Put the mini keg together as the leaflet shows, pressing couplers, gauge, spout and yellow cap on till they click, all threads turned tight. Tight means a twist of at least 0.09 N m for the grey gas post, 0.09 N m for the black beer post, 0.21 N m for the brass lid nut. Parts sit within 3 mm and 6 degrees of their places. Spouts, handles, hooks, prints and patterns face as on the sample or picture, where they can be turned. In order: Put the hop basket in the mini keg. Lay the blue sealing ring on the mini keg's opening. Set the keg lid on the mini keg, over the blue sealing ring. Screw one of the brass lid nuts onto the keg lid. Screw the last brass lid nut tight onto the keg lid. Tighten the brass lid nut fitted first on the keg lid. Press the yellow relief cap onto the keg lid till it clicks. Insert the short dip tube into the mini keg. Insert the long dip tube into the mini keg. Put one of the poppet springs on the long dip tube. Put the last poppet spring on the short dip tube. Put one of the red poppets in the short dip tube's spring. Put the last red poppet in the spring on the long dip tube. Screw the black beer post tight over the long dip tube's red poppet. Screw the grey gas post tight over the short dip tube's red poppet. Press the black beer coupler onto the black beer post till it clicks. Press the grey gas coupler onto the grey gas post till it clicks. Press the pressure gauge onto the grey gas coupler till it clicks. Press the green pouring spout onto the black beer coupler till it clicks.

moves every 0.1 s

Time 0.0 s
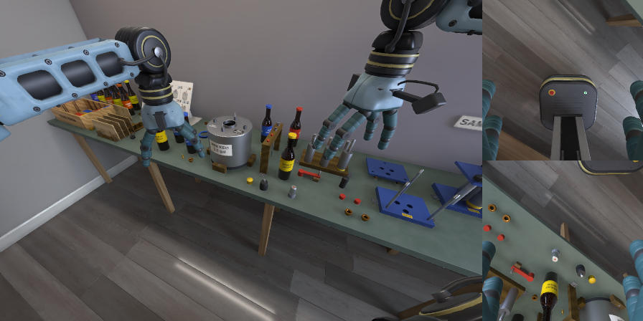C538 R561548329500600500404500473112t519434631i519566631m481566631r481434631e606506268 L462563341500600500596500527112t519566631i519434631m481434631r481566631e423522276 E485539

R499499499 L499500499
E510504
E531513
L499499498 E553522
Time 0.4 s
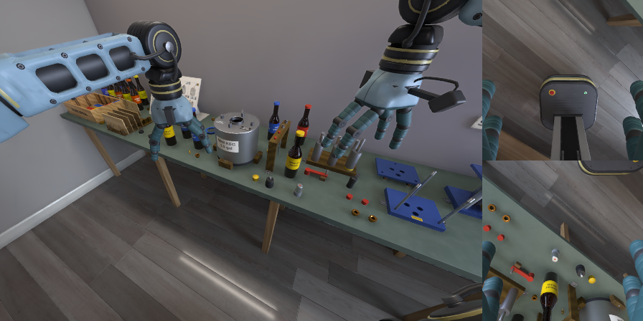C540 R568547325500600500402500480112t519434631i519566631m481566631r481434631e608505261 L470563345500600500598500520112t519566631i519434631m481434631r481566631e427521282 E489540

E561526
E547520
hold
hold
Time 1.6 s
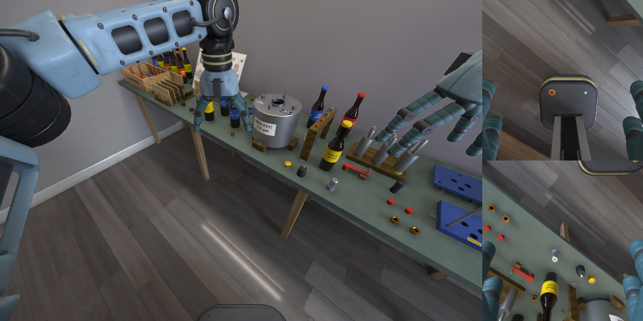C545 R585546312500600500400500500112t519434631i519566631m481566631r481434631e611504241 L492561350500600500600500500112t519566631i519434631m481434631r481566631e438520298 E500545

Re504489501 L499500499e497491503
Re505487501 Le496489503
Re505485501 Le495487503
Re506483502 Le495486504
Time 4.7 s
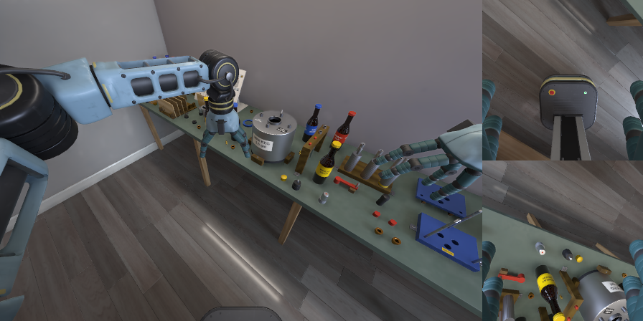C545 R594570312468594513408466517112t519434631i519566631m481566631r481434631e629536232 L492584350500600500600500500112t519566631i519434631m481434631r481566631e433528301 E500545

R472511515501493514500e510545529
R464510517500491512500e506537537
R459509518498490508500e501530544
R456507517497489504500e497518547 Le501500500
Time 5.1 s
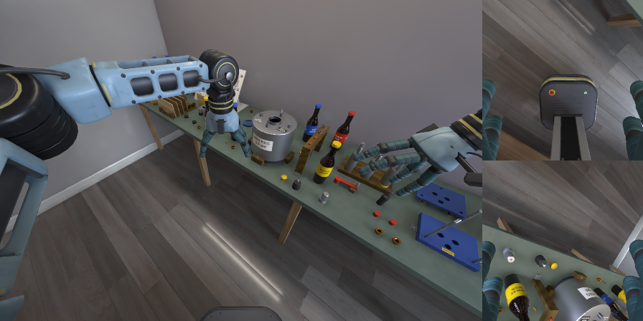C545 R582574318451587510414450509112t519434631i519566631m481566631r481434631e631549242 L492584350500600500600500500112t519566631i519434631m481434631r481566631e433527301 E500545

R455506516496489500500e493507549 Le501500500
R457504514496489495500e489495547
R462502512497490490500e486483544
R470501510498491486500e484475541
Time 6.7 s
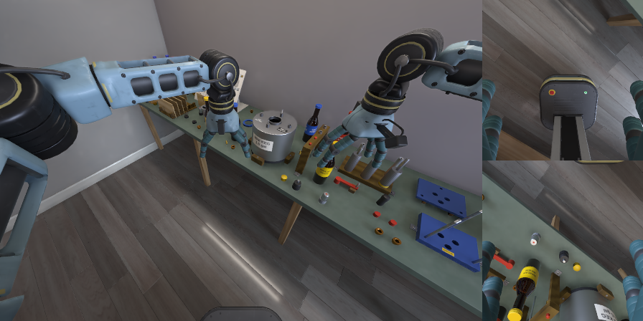C545 R569573330500600500400500500112t519434631i519566631m481566631r481434631e617523269 L492584350500600500600500500112t519566631i519434631m481434631r481566631e434527300 E500545

hold
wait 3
R498499498
R498498498
hold
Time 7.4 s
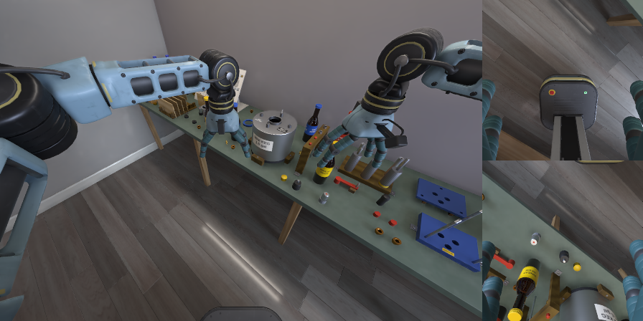C545 R569573330500600500400500500112t519434631i519566631m481566631r481434631e617523269 L492584350500600500600500500112t519566631i519434631m481434631r481566631e434527300 E500545

R499499498
hold
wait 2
B502501499
B506503497
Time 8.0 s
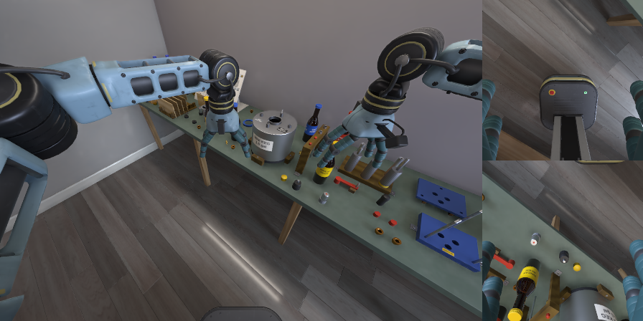C545 R569573329500600500400500500112t519434631i519566631m481566631r481434631e617523270 L492584350500600500600500500112t519566631i519434631m481434631r481566631e433527301 E500545

B512506494
B518509490
B524512487
B529515484
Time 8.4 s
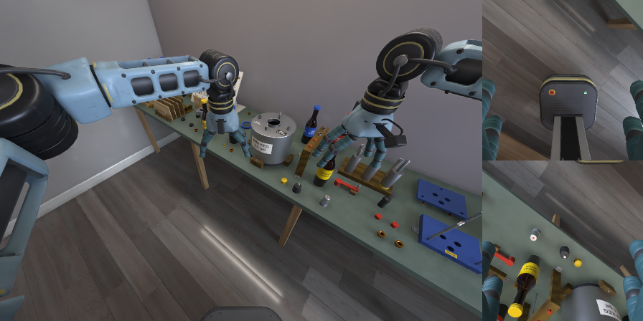C545 R569573330500600500400500500112t519434631i519566631m481566631r481434631e616523270 L492584350500600500600500500112t519566631i519434631m481434631r481566631e433527301 E500545

B534517481
B539519478
R499499499 B544521476
B547523475
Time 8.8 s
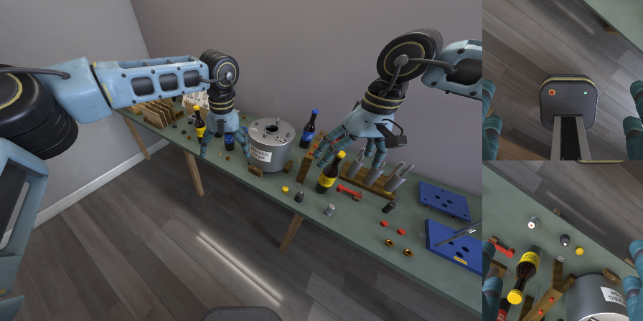C545 R569573330500600500400500500112t519434631i519566631m481566631r481434631e616523270 L492584350500600500600500500112t519566631i519434631m481434631r481566631e434527301 E500545

B550525473
B553526471
B556527470
B557527469
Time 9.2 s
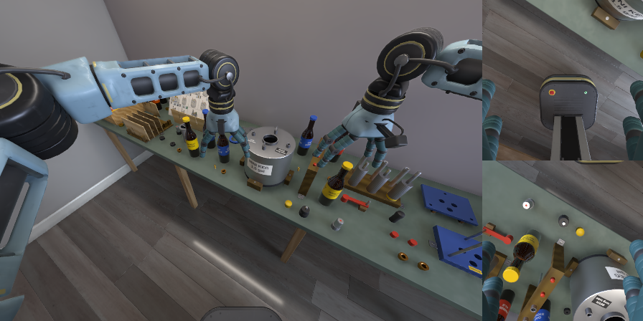C545 R569573330500600500400500500112t519434631i519566631m481566631r481434631e616523272 L492584350500600500600500500112t519566631i519434631m481434631r481566631e433527305 E500545

B557528469
B557528469
B557528469
B557527469
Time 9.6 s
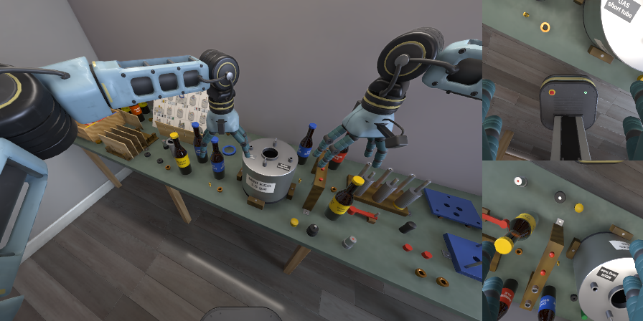C545 R569573329500600500400500500112t519434631i519566631m481566631r481434631e617523269 L492584350500600500600500500112t519566631i519434631m481434631r481566631e434527300 E500545

B555526470
B552525472
B548524474
B545522475
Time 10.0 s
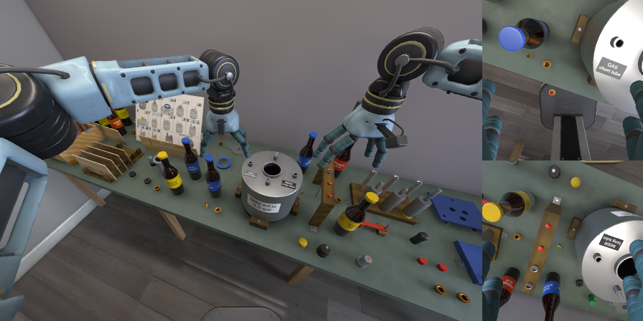C545 R569573329500600500400500500112t519434631i519566631m481566631r481434631e617523269 L492584350500600500600500500112t519566631i519434631m481434631r481566631e434527300 E500545

B541520477
B537518480
B532516483
B526513486
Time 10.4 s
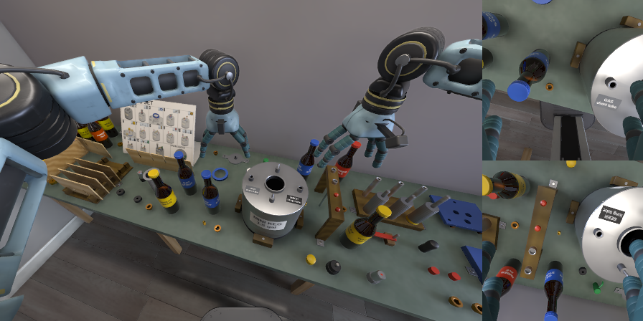C545 R569573329500600500400500500112t519434631i519566631m481566631r481434631e617523269 L492584350500600500600500500112t519566631i519434631m481434631r481566631e434527300 E500545

B521510488
B515508491
B509505495
hold
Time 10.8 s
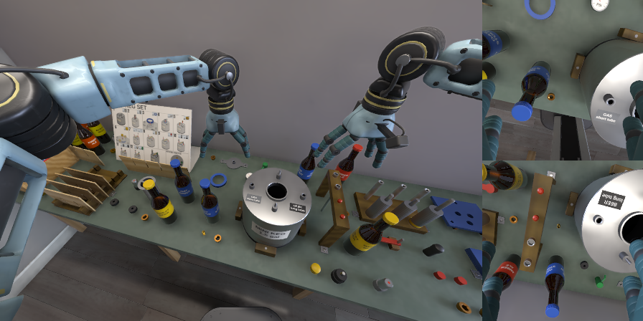C545 R569573329500600500400500500112t519434631i519566631m481566631r481434631e617523268 L492584349500600500600500500112t519566631i519434631m481434631r481566631e434527300 E500545

hold
hold
hold
hold
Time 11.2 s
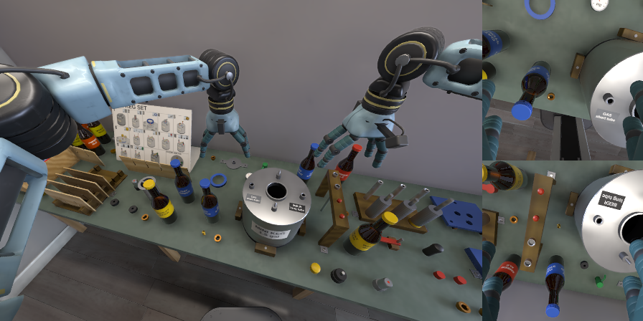C545 R569573329500600500400500500112t519434631i519566631m481566631r481434631e616523270 L492584350500600500600500500112t519566631i519434631m481434631r481566631e433527301 E500545

hold
hold
hold
L497499498t500499500i500501500m500501500r500499500
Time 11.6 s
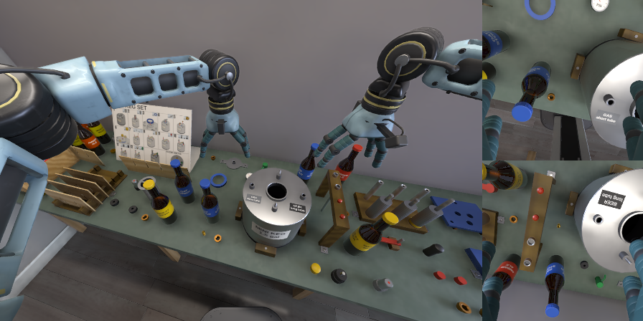C545 R569573329500600500400500500112t519434631i519566631m481566631r481434631e617523269 L492584350500600500600500500112t519566631i519434631m481434631r481566631e434527300 E500545

L487501500t500488500i500512500m500512500r500488500
L473503502
L455506503500499500500t500489500i500511500m500511500r500489500
L442508504t500490500i500511500m500511500r500489500
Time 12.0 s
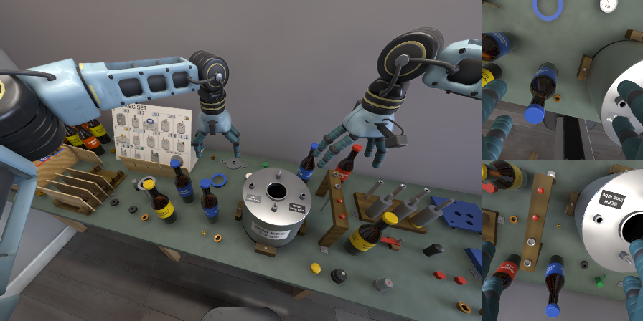C545 R569573329499600500400499500112t519434631i519566631m481566631r481434631e616523269 L487585350500600500600500500095t519555631i519444631m481444631r481556631e427528299 E500545

L433509504500498500500t500496501i500506501m500506501r500494501
L430509504t500484500i500524500m500525500r500475500
L429509505500498500500t500497499i500503499m500503499r500497499e460508482
L429509505t500497499i500505499m500505499r500495499e464507481
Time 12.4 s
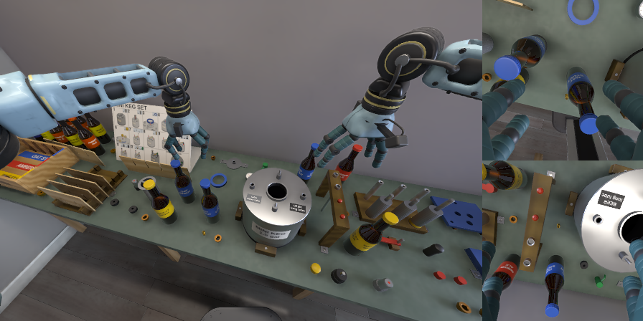C545 R569573329500600500400500500112t519434631i519566631m481566631r481434631e617523269 L462588353501600500600499502064t519541632i519461632m481462632r481539632e412530294 E500545

L429509505t500505499i500493499m500492499r500508499
L430509505500499501500t500503500
L430509505500498501500
L431512505r500502500
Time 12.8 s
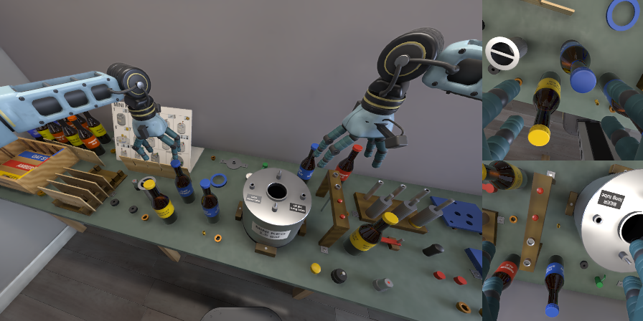C545 R569573329500600500400500500112t519434631i519566631m481566631r481434631e617523269 L438592355501600500600499504075t519546631i519455631m481455631r481545631e402534287 E500545

L434519504
L440529504500499501500
L452541503
L465551502501499501500e495518500
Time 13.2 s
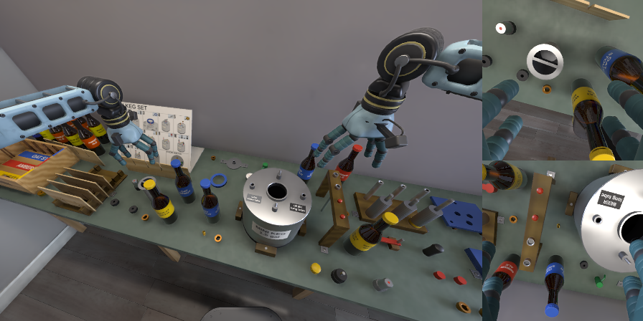C545 R569573329500600500400500500112t519434631i519566631m481566631r481434631e617523270 L419599356500600500600500505076t519546631i519454631m481454631r481546631e396539283 E500545

L480557501e499518503
L490558500
L497551499
L500540499
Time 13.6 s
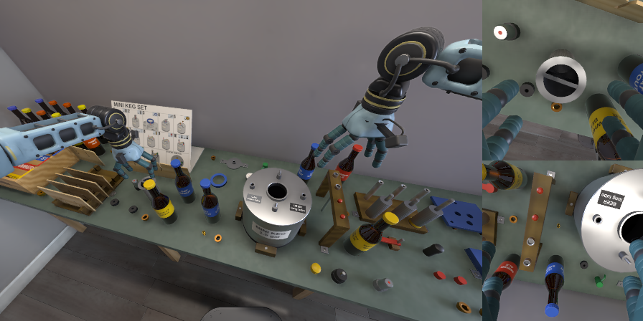C545 R569572329500600500400500500112t519434631i519566631m481566631r481434631e617523269 L412620357500600500600500506076t519546631i519454631m481454631r481546631e396546284 E500545

L501524499
L501511499
hold
hold
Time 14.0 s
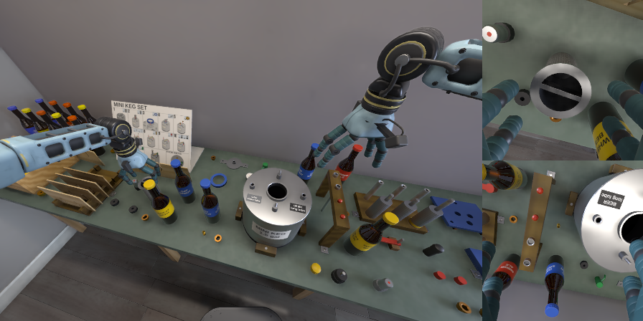C545 R569573329500600500400500500112t519434631i519566631m481566631r481434631e617523269 L412626357500600500600500506076t519546631i519454631m481454631r481546631e396548285 E500545

hold
hold
hold
L500498498
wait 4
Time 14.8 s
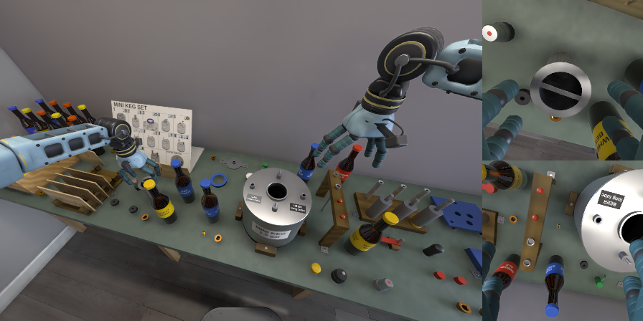C545 R569573329500600500400500500112t519434631i519566631m481566631r481434631e617523269 L412626357500600500600500506076t519546631i519454631m481454631r481546631e396548285 E500545

L499508500
L498518500499500499500
L498525500
L500525499
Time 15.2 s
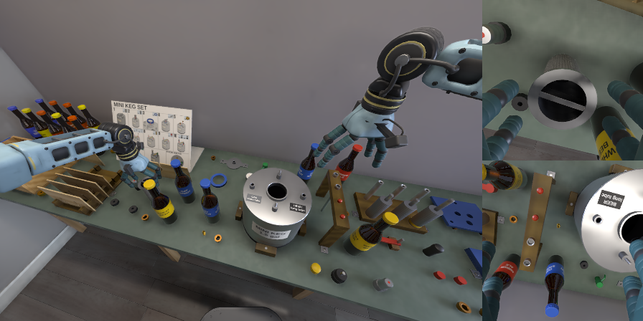C545 R569573329500600500400500500112t519434631i519566631m481566631r481434631e617523270 L411631357500600500600500506076t519546631i519454631m481454631r481546631e397550286 E500545

L500522499
L500518499
L500511499
hold
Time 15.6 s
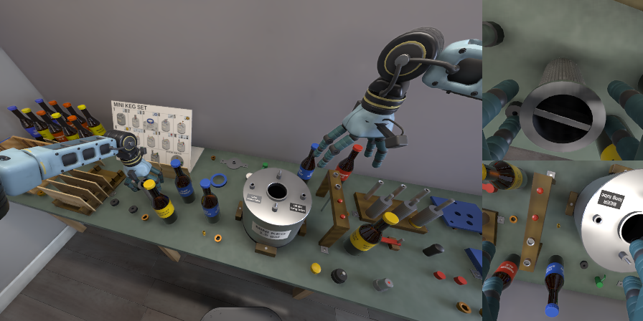C545 R569573329500600500400500500112t519434631i519566631m481566631r481434631e617523269 L411638357501600499600499506076t519546631i519454631m481454631r481546631e398553287 E500545

hold
Lt500495500i500505500m500505500r500496500
hold
Lt500495500i500505500r500496500
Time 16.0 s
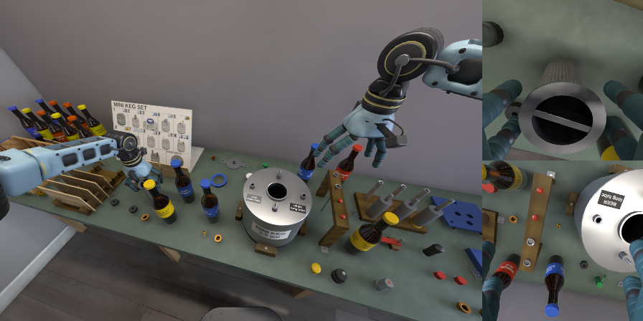C545 R569573329500600500400500500112t519434631i519566631m481566631r481434631e617523269 L411638357501600500600499506068t519542631i519458631m481457631r481543631e398554288 E500545

Lt500495500i500505500m500505500r500496500
Lt500495500i500505500m500505500r500495500
Lt500495500i500505500m500505500
Lt500495500i500505500m500505500r500495500
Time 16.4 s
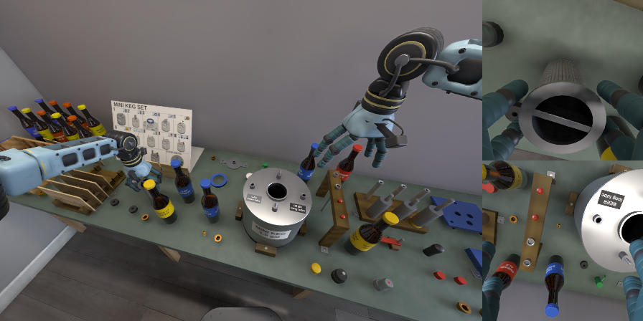C545 R569573329500600500400500500112t519434631i519566631m481566631r481434631e617523269 L411638357501600500600499506057t519536631i519463631m481463631r481539631e398554287 E500545

Lt500495500i500505500m500505500r500495500
Lt500495500i500505500m500505500r500495500
Lt500495500i500505500m500505500r500495500
Lt500495500i500505500m500505500r500495500
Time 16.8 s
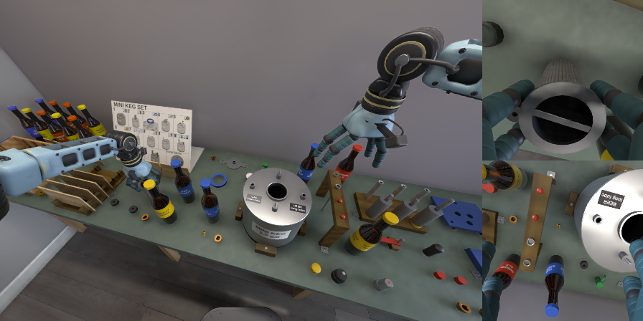C545 R569573329500600500400500500112t519434631i519566631m481566631r481434631e617523269 L411638357501600500600499506045t519530631i519469631m481468631r481533631e398554287 E500545

Lt500495500i500505500m500505500r500495500
Lt500495500i500505500m500505500r500495500
Lt500501500i500501500m500500499r500495500
Lt500501500r500494500
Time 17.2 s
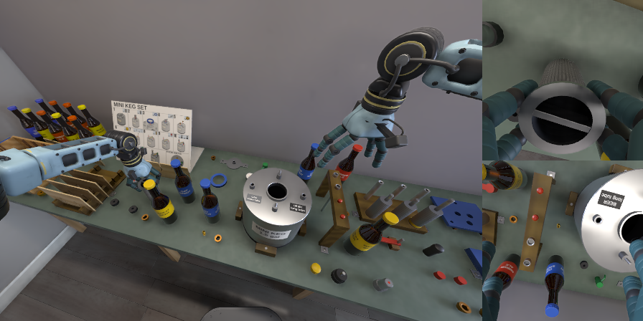C545 R569573329500600500400500500112t519434631i519566631m481566631r481434631e617523269 L411638357501600500600499506042t519529631i519471631m481470631r481529631e398554288 E500545

Lt500496499i500505499m500505499r500497499
Lt500492499i500510498m500511499r500492498
Lt500490497i500516496m500515497r500487496
Lt500494499i500511498m500510499r500490498
Lm500509498
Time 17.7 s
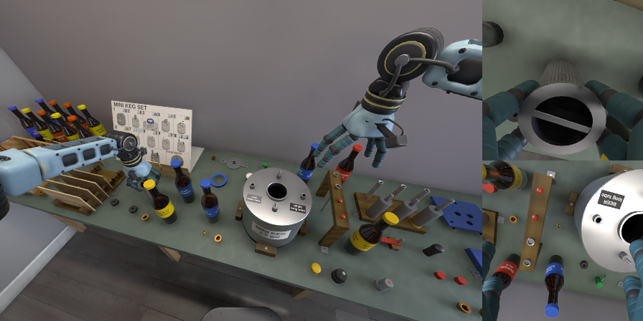C545 R569573329500600500400500500112t519434631i519566631m481566631r481434631e617523269 L411638357501600499600499506037t519526631i519473631m481472631r481527631e398554287 E500545

hold
Lr500491498
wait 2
L500488499
L500476499
L501459499
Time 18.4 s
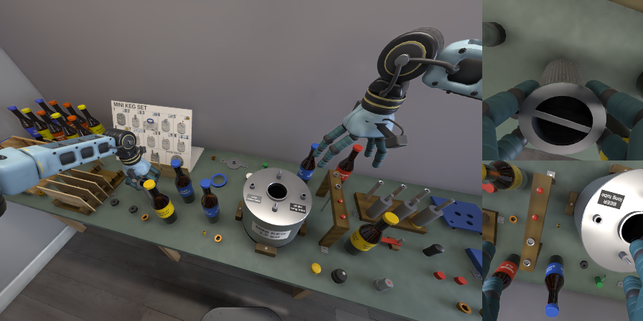C545 R569573329500600500400500500112t519434631i519566631m481566631r481434631e617523269 L411636357501600500600499506038t519526631i519473631m481472631r481527631e398552287 E500545

L501448498
L501440498t500493499i500511498m500510498r500490498e496474493
L500437498t500492498i500512497m500512497r500488497e497475493
L501435498t500491498i500514497m500513497r500487497e499476494
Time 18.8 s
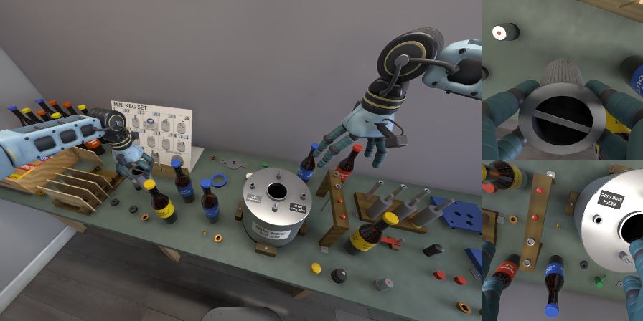C545 R569573329500600500400500500112t519434631i519566631m481566631r481434631e617523269 L412619357501600500600499506037t519526631i519473631m481472631r481527631e395544284 E500545

L502435496
L506437493r500488497
L510439488
L516442483
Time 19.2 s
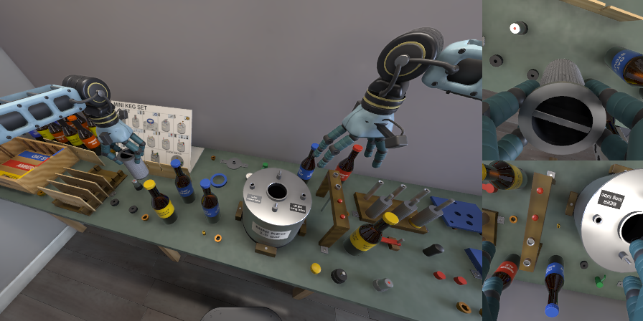C545 R569573329500600500400500500112t519434631i519566631m481566631r481434631e617523269 L413598356501600500600499506037t519526631i519473631m481473631r481527631e394538281 E500545

L520446478
L525451474
L528456470e498483488
L530460468500499500500
